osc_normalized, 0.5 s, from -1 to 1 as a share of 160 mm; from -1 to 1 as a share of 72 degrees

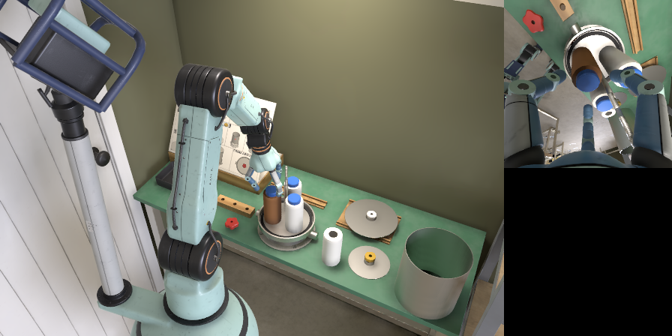R 397 -58 212, 5 -15 -99, 31 -94 16, 74, tips 0 -45 146, 39 23 147, -39 23 146. Base. Camera -605 -400 1203, 70 28 -65, 33 -94 -5

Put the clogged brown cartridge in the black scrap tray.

[-0.001, -0.003, -0.236, -0.002, 0.003, 0.007, -0.05, 0.000, 0.000, 0.000, 0.000, 0.000, 0.000, 0.000, 0.000, 0.000, 0.000, 0.000, 0.000]
